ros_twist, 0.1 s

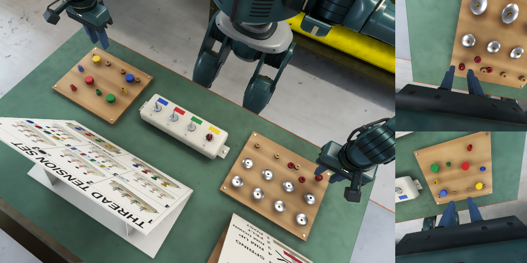R 404 -292 149, 0 0 -100, 1 -100 0, 30. L 384 424 57, -1 0 -100, 1 -100 0, 29. Base. Camera 733 225 706, -38 -21 -90, -53 85 3

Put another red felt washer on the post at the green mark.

right_twist: {linear: {x: 0.000, y: 0.000, z: 0.000}, angular: {x: 0.00, y: 0.00, z: 0.00}}
right_gripper: {position: 0.030}
left_twist: {linear: {x: -0.002, y: -0.008, z: -0.032}, angular: {x: 0.00, y: 0.00, z: 0.00}}
left_gripper: {position: 0.029}
cmd_vel: {linear: {x: 0.000, y: 0.000}, angular: {z: 0.00}}
